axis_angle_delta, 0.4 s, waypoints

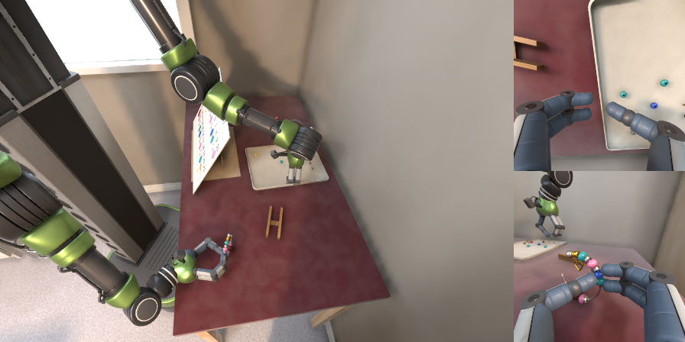R 473 -94 58, 80 60 1, 59 -79 16, 5, tips 0 -12 129, 12 11 130, -12 10 131. L 570 247 59, -1 -3 -100, -32 95 -3, 16, tips 0 17 129, 12 -16 130, -12 -17 131. Base. Camera 625 -303 732, -20 61 -77, 94 35 2

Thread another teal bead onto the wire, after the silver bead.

right position: -0.1 -0.1 0.0; gripper: 0.0; thumb: 0.0 0.4 -0.2; index: 0.0 -0.6 -0.4; middle: 0.0 -0.3 -0.1
left position: -0.5 4.8 -3.4; rotation: 0.13 -0.02 0.99 13.3; gripper: 1.7; thumb: 0.0 0.0 0.0; index: 0.0 0.0 0.0; middle: 0.0 0.1 0.0
base: 0.0 0.0 -0.1
